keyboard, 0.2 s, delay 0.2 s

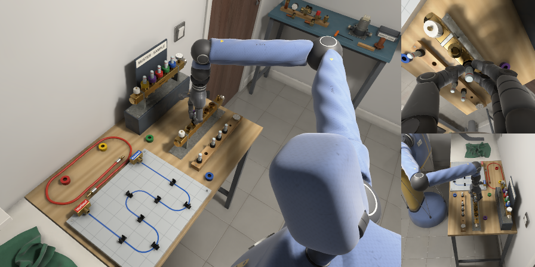R 69 983 963, 0 100 0, -21 0 98, 13, tips 0 -19 176, 15 17 178, -15 16 178. Camera 1118, 7 75 66, 100 -9 0

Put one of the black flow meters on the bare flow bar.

> a1 w1 q2 z2 thumb 0 -9 2 index 0 8 2 middle 0 9 2
